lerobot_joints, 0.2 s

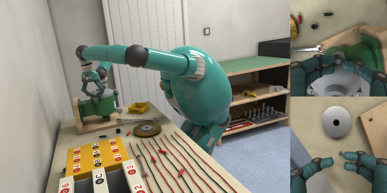R joints 128 61 -105 102 105 -68 -5, 516 -153 829, -1 0 -100, 39 92 -1, 18, tips 0 -18 130, 12 17 130, -12 17 130. L joints 131 49 -85 72 -64 91 25, 575 73 987, -7 -11 -99, 89 -46 -1, 13, tips 0 15 130, 12 -15 131, -12 -14 130. Torso joints 377. Base. Camera 577 1176 1282, -23 -93 -29, -96 27 -12
{"right_j1.pos": 127.7, "right_j2.pos": 61.0, "right_j3.pos": -105.4, "right_j4.pos": 101.5, "right_j5.pos": 104.5, "right_j6.pos": -68.0, "right_j7.pos": -5.5, "right_grip.pos": 14, "right_thumb_x.pos": 0.0, "right_thumb_y.pos": -18.1, "right_thumb_z.pos": 129.8, "right_index_x.pos": 11.5, "right_index_y.pos": 17.2, "right_index_z.pos": 130.3, "right_middle_x.pos": -11.5, "right_middle_y.pos": 16.9, "right_middle_z.pos": 130.3, "left_j1.pos": 131.3, "left_j2.pos": 49.0, "left_j3.pos": -85.2, "left_j4.pos": 72.1, "left_j5.pos": -64.4, "left_j6.pos": 91.4, "left_j7.pos": 24.8, "left_grip.pos": 10, "left_thumb_x.pos": 0.0, "left_thumb_y.pos": 15.2, "left_thumb_z.pos": 129.7, "left_index_x.pos": 11.5, "left_index_y.pos": -14.7, "left_index_z.pos": 131.0, "left_middle_x.pos": -11.5, "left_middle_y.pos": -14.1, "left_middle_z.pos": 130.3, "t1.pos": 377.2, "forward.pos": 0.0, "left.pos": 0.0, "turn_left.pos": 0.0}

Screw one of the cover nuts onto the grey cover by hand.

{"right_j1.pos": 127.9, "right_j2.pos": 61.1, "right_j3.pos": -105.3, "right_j4.pos": 101.7, "right_j5.pos": 104.6, "right_j6.pos": -68.2, "right_j7.pos": -5.4, "right_grip.pos": 14, "right_thumb_x.pos": 0.0, "right_thumb_y.pos": -18.3, "right_thumb_z.pos": 130.0, "right_index_x.pos": 11.5, "right_index_y.pos": 17.3, "right_index_z.pos": 130.3, "right_middle_x.pos": -11.5, "right_middle_y.pos": 17.0, "right_middle_z.pos": 130.2, "left_j1.pos": 134.0, "left_j2.pos": 48.9, "left_j3.pos": -89.9, "left_j4.pos": 71.8, "left_j5.pos": -61.5, "left_j6.pos": 89.0, "left_j7.pos": 52.4, "left_grip.pos": 10, "left_thumb_x.pos": 0.0, "left_thumb_y.pos": 15.9, "left_thumb_z.pos": 129.8, "left_index_x.pos": 11.5, "left_index_y.pos": -14.5, "left_index_z.pos": 131.1, "left_middle_x.pos": -11.5, "left_middle_y.pos": -13.5, "left_middle_z.pos": 130.0, "t1.pos": 376.2, "forward.pos": 0.0, "left.pos": 0.0, "turn_left.pos": 0.0}
